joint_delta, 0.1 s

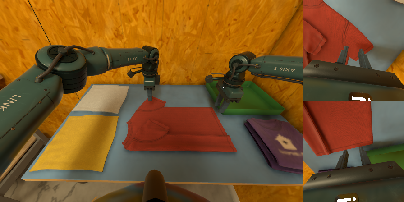R joints 108 49 -117 88 -77 78 -55, 511 -298 879, 0 0 -100, 100 -1 0, 34. L joints 99 -2 -116 44 -64 79 -49, 592 20 874, 1 0 -100, 100 0 1, 32. Torso joints 310. Base. Camera 113 2 1247, 76 2 -65, 2 -100 0

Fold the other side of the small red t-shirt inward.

R501501500502500501501500 L502502500505500500503500 B543500500
